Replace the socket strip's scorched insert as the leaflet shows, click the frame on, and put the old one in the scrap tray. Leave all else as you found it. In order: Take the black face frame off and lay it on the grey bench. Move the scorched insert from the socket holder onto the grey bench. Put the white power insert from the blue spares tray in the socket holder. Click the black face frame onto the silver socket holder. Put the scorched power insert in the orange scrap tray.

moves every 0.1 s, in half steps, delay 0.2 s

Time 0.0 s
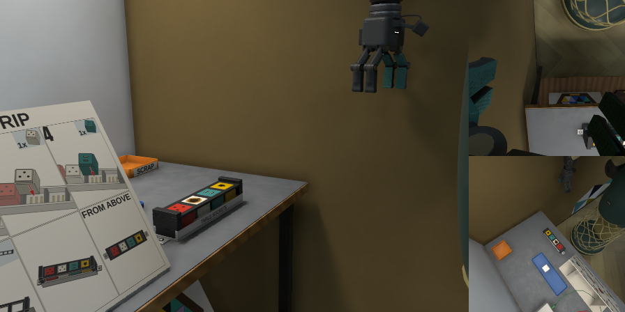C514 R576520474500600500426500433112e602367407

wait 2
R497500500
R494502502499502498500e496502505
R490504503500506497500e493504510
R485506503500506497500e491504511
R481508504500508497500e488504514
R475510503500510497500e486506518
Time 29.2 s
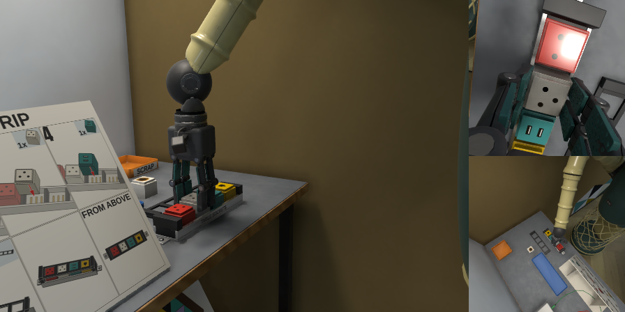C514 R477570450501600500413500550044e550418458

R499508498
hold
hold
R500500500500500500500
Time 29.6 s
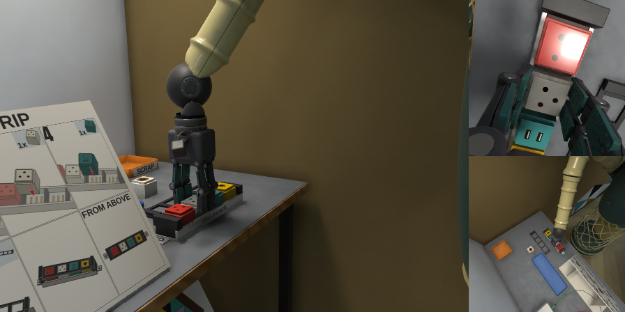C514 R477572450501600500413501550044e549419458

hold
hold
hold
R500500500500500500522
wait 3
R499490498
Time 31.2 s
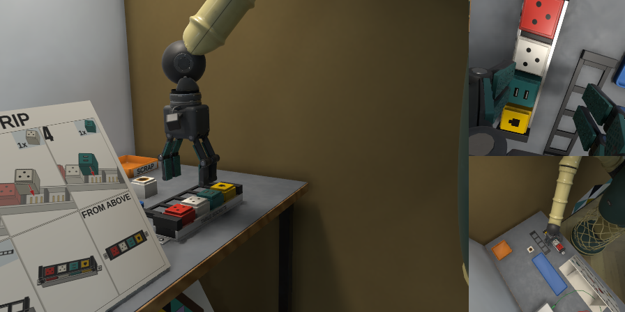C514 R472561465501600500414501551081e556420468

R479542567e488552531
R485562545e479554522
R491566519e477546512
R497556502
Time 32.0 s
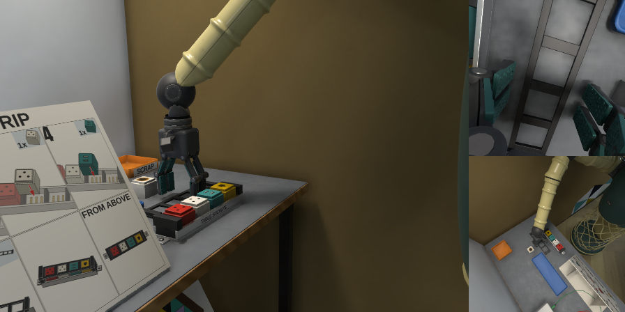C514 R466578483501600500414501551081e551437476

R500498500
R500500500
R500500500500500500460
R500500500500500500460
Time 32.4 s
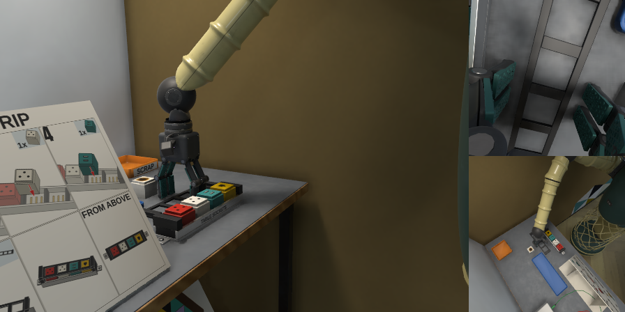C514 R466579483501600500414501551081e551437476

R500500500500500500460
R500500500500500500460
R500502497500500500490
R500500497500500500490
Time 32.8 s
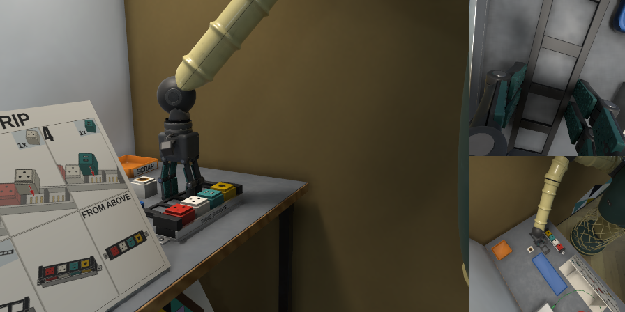C514 R466579484500600500414500551057e551437476

R500492497500500500490
R500470500
R500446500e522468499
R503424493e530456498
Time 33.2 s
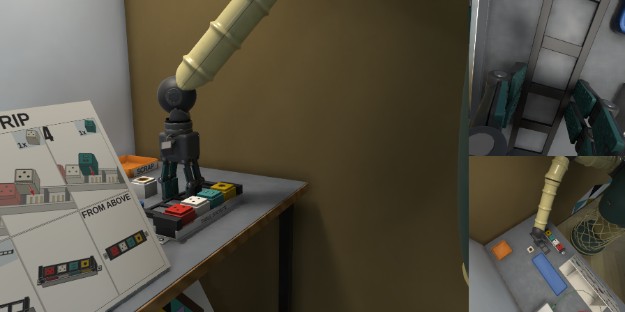C514 R466578483500600500414500551057e551435476

R511422477
R529442447
R542466421e516440464
R546486410e509450461
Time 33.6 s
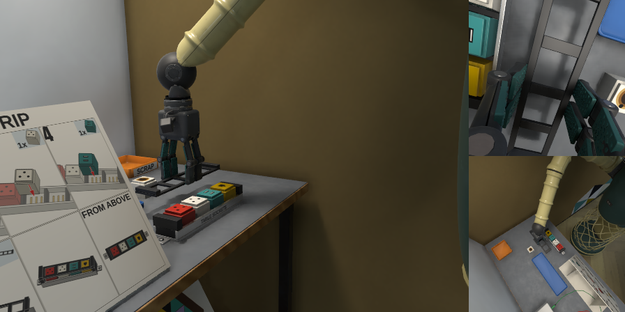C514 R468563480500600500414500551057e557423472

R544500414e502460462
R537512424
R528518446
R515528472
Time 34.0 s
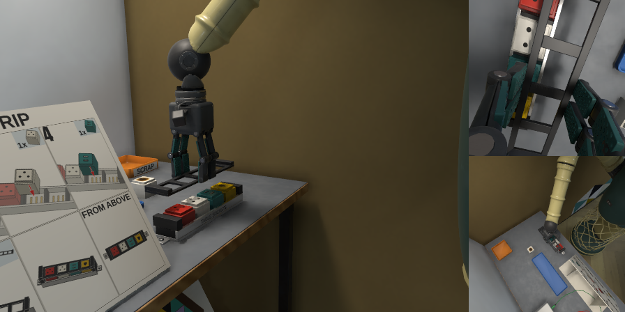C514 R478560461500600501414500551057e557413463

R504528492
hold
hold
R500498497
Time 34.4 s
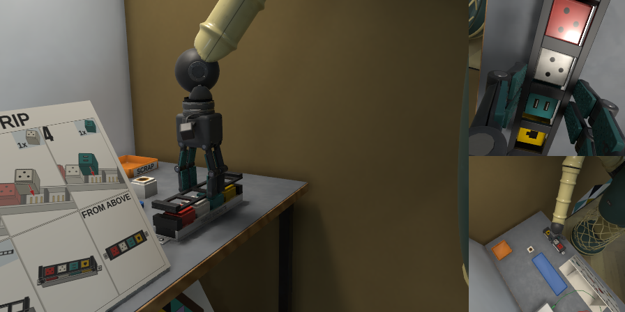C514 R481566456500600500414500551057e555415461

hold
hold
hold
R500502500
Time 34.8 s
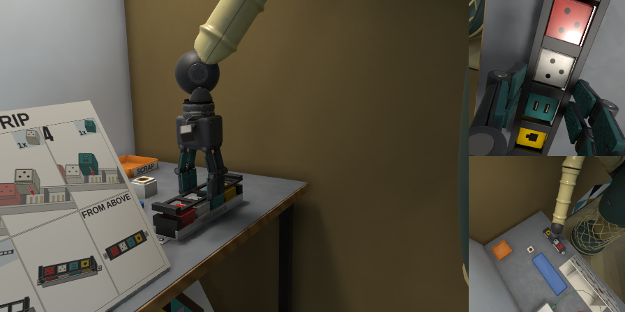C514 R481566455500600500414500551057e555415461

R500508500
R500510500
R500510500
R500510500
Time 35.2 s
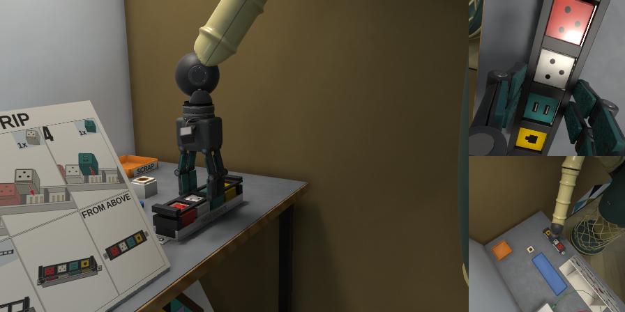C514 R481567456500600500414500551057e554415461

R500510500
R500508500
hold
R500506497
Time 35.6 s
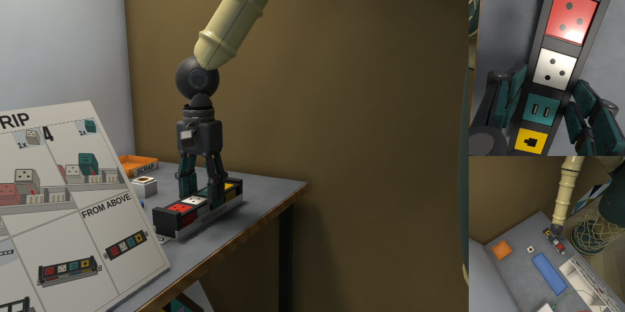C514 R481568456500600500414500551057e553416461

R500502497e505502507
R500500497e505502507
Re501500502
hold
hold
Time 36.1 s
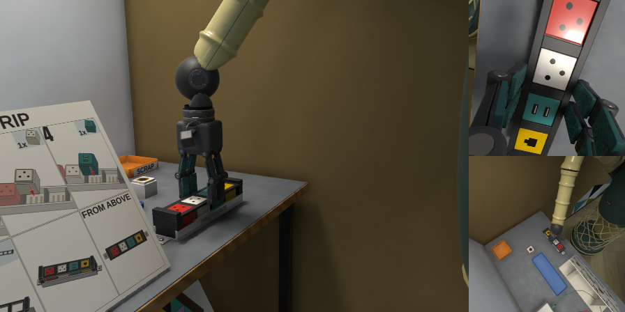C514 R481568456500600500414500551057e554417462

R500500500
hold
hold
hold
R500500500500500500523
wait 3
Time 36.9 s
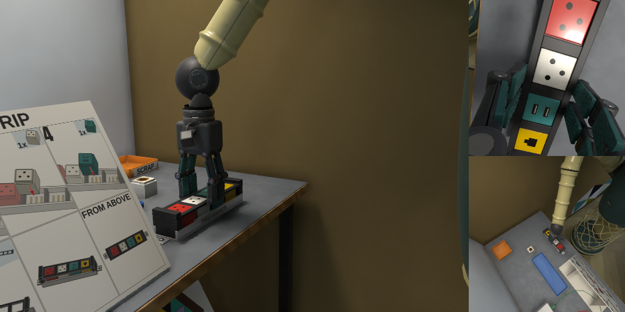C514 R481568456501600500414501551062e554417462

hold
R498486501500498500500
R495466503501494502500
R490460510504486502500
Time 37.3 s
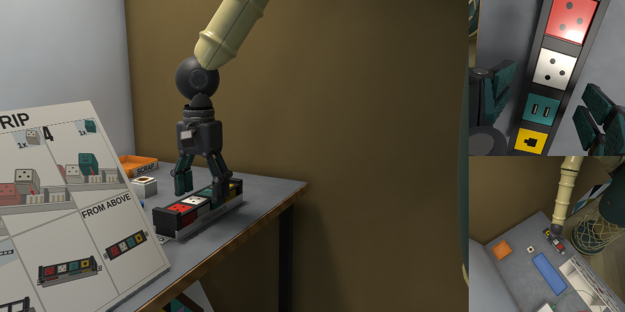C514 R481568456501600500414501551080e554416462

R486468515508476501500
R479482522511470502500e504496499
R474492526512466503500
R475496527512466503500
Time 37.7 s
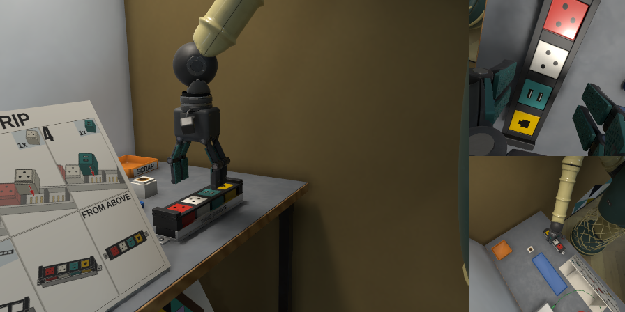C514 R478561459499600504408497538080e557413461

R475498527512466503500
R474498529512466503500
R474500529512466503500e496510508
R474500529512466503500e497510510
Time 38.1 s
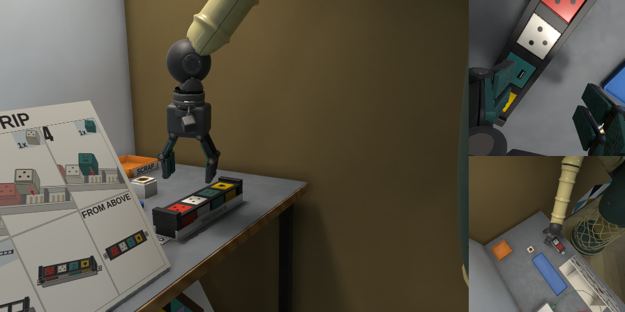C514 R472560465494599512401493512080e556414461

R474500529511464505500e496508505
R475500527512466503500e497508502
R475500527512466503500e498508504
R473498527512466503500e497508507
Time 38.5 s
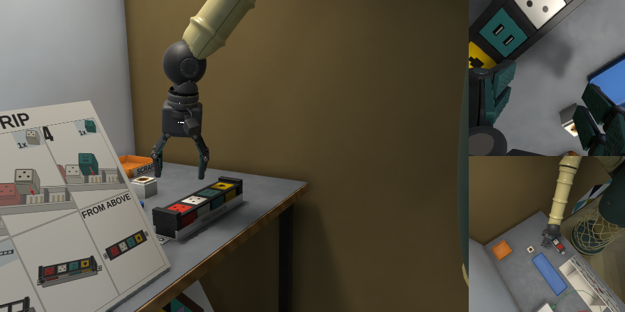C514 R466560471488597518402490484080e555417463

R474498529512466503500e499508508
R474500526512466503500
R474500526511466505500
R474500526511466505500
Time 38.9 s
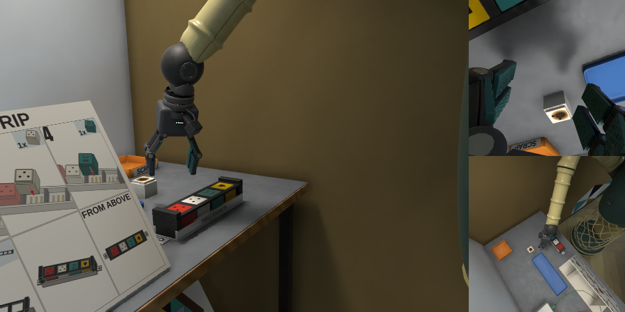C514 R461560478480595523410491458080e555419466

R474500529512466503500
R474502529512466503500e503516518
R474506526512466503500e504518522
R476510525512468503500
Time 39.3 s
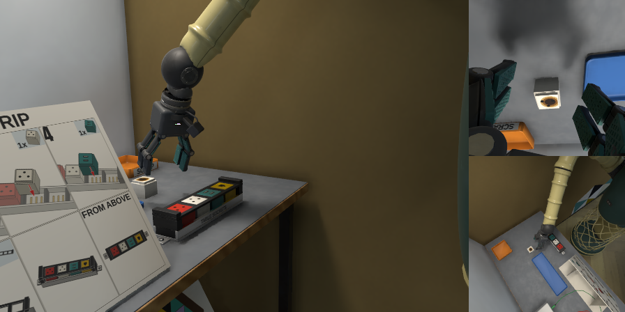C514 R455560484471593525424494435080e555422469

R476512522511468505500
R480514514510472503500
R487514509507478503500
R493510505504488502500
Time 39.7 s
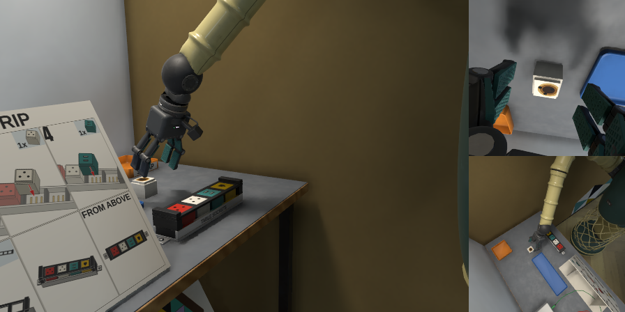C514 R449563489463590524443498418080e555427473

R500504503501496502500
R500500500
hold
hold
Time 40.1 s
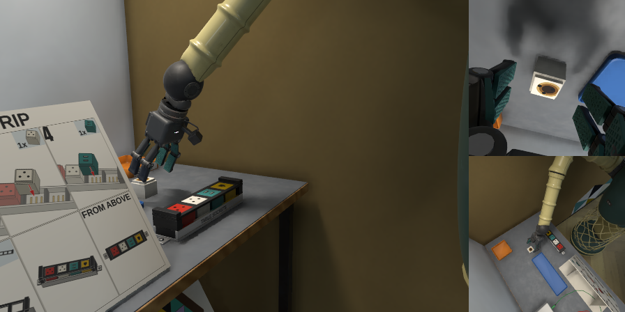C514 R448564490460589523449500414080e555428474

R496508501
R488522504
R483534507e482530503
R483536510e480534502
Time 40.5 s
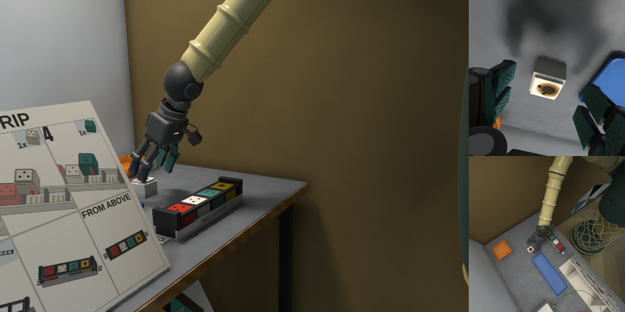C514 R447567490460589523449500414080e553430474

R486532508e482530503
R489524505503500500500e486522500
R492514503e489514498
Re496504498
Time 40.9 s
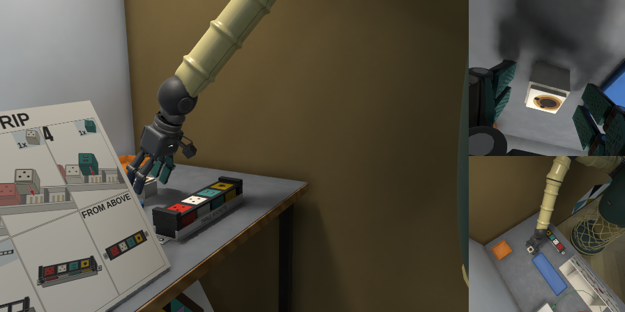C514 R444574492460589523449500414080e550437475

hold
hold
R500500500500500500460
R500500500500500500460
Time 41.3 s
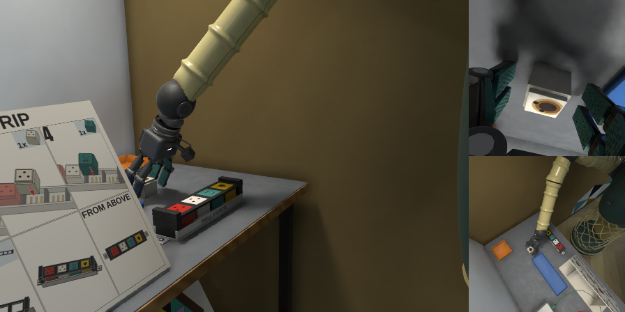C514 R443574492460589524449500414080e549437474

R500500500500500500460
R500498500500500500460
R500500500500500500460
R500500500500500500490
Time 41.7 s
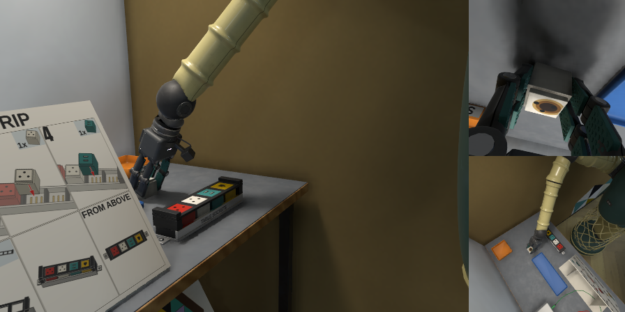C514 R443574493460589524449500414044e549437475

R500498500500500500490
R500486500500502500490
R500466500500504500500
R495448513500510500500
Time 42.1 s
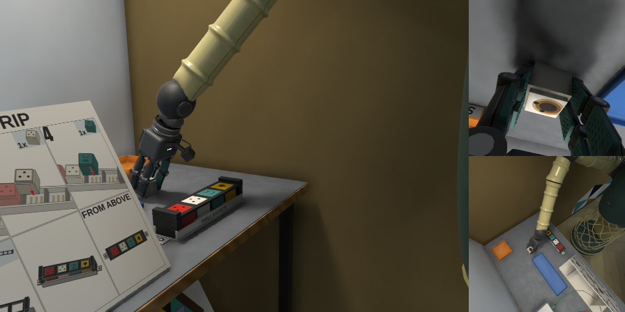C514 R443573493460589524449500414044e549437474

R488438531500516500500
R476450556500522500500e513506518
R467474578500526500500
R462494588500526500500
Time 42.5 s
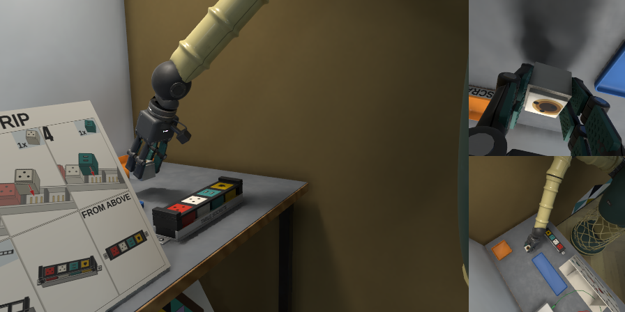C514 R440562500463589528439500421044e553434476

R462500591501526502500
R462498591501526502500e477562512
R462498591501526502500e475568510
R462500591501526502500e471572504
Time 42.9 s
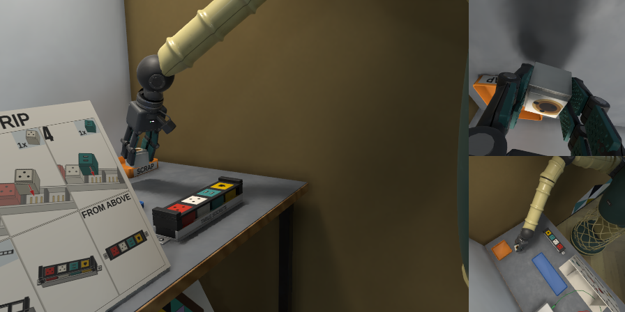C514 R432561520470589534425500434044e549446480

R461500590503526500500e465580496
R462500584504524502500
R463504578504522502500
R471510563503516500500
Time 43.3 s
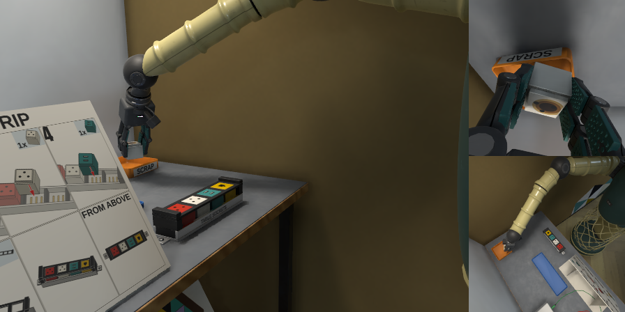C514 R424561539477589539413500450044e542464480

R479518542503510500500
R486514525504506502500
R494506509
hold
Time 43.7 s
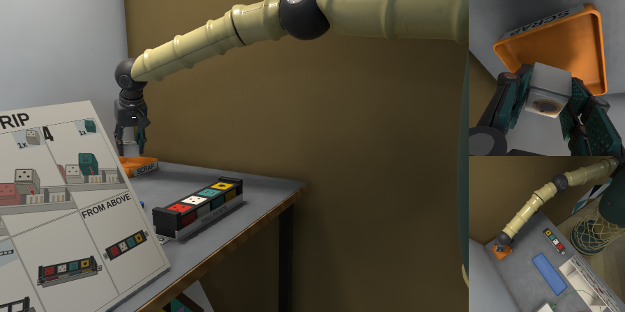C514 R420564550481589541409500458044e535482476

hold
hold
hold
R497512500
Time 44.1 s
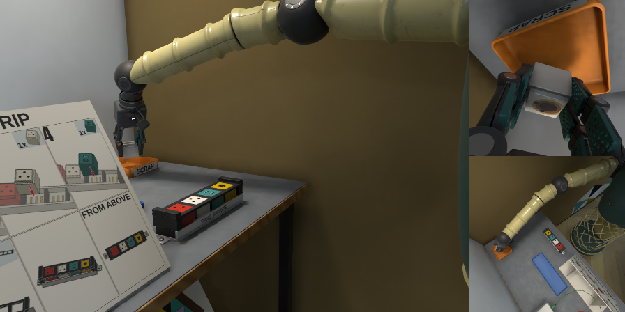C514 R419564550481589542409500458044e535482476

R494526499
R493538500
R491536501
R496528501
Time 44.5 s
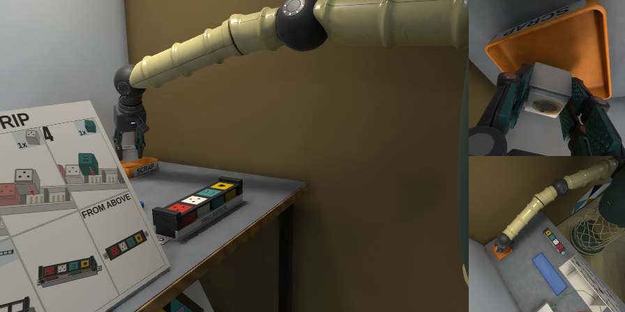C514 R418569551481589542409500458044e534487475

R498518501
R498508501
hold
hold
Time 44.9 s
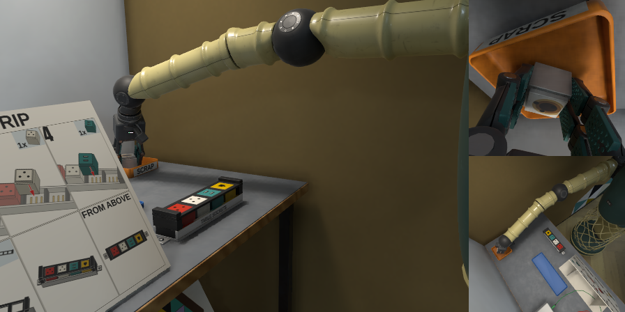C514 R418573551481589542409500458044e532493473

hold
R499500498500500500522
hold
hold
hold
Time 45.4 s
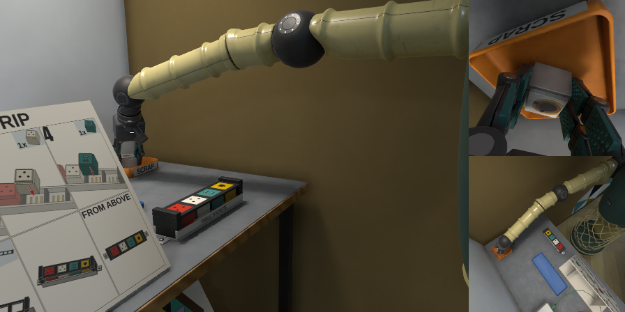C514 R417574551481589542409500458049e532494472

hold
hold
R502488496
R506468491
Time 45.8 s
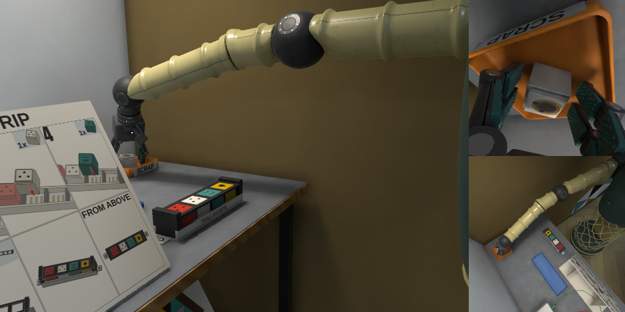C514 R417574551481589542409500458066e532494472

R510444486
R514430478e526412523
R523428471499500498540e535398522
R539434465499500498540
